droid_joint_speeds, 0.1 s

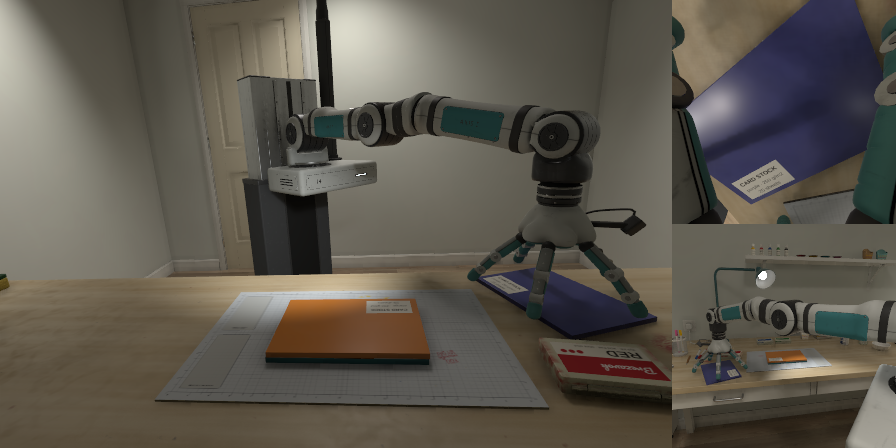R joints 5 83 18 0 79 111, 819 -68 15, 0 0 -100, -44 -90 0, 158, tips 0 -117 127, 112 -36 129, 70 96 129, -70 95 129, -112 -36 129. Torso joints 595. Camera 1007 -665 285, -75 61 -25, 64 77 -6

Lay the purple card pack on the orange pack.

[0.00, -0.16, 0.29, 0.00, -0.13, 0.00, 0.00, 0.000, 0.000, 0.000, 0.000, 0.000, 0.000, 0.000, 0.000, 0.000, 0.000, 0.000, 0.000, 0.000, 0.000, 0.000, 0.001]
